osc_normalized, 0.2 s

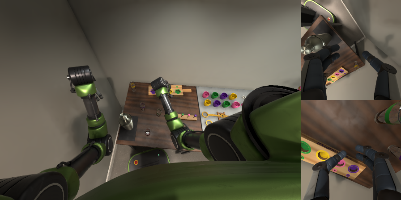R 530 -249 104, 0 0 -100, -36 93 0, 22, tips 0 -20 145, 12 19 147, -12 19 147. L 536 200 322, 0 0 -100, 90 43 0, 56, tips 0 37 146, 12 -35 146, -12 -35 146. Base. Head -15 60. Camera 99 -18 885, 48 -13 -87, -27 -96 0

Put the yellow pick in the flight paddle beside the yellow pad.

[-0.252, -0.098, 0.057, 0.002, -0.007, 0.121, 0.64, 0.000, 0.000, 0.000, 0.000, 0.000, 0.000, 0.000, 0.000, 0.000, 0.000, 0.000, 0.000, 0.000, 0.000, 0.000, 0.11, 0.000, 0.000, 0.000, 0.000, 0.000, 0.000, 0.000, 0.000, 0.000, 0.000, 0.000, 0.000, 0.000, 0.000]
